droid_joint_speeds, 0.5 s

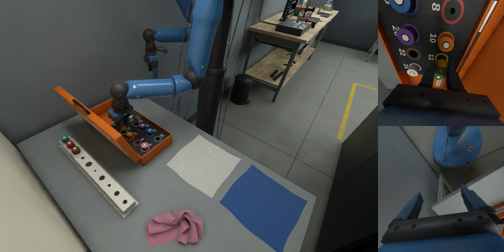R joints -3 -41 137 0 -96 3, 190 -211 132, 0 0 -100, 0 100 0, 94. L joints 1 0 99 14 -93 -65, 464 170 96, 11 -23 -97, 91 42 0, 31. Torso joints 845. Base. Camera 468 866 701, -33 -64 -69, -90 43 4

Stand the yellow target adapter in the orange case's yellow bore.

[0.00, 0.00, 0.00, 0.00, 0.00, 0.00, 0.00, 0.00, 0.00, -0.07, 0.00, 0.07, -0.01, 1.00, 0.000, 0.000, 0.000, 0.000]
